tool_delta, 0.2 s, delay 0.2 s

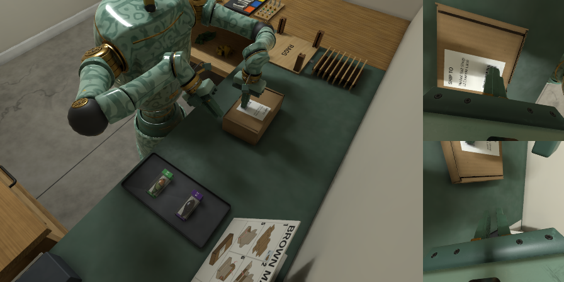R 21 643 553, 61 75 -26, 69 -66 -30, 14. L 129 725 671, -9 99 -13, -84 -1 54, 0. Base. Camera 817, 0 82 57, 100 0 0

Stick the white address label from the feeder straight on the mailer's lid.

R500500500 L505500465500500500500 B500500500
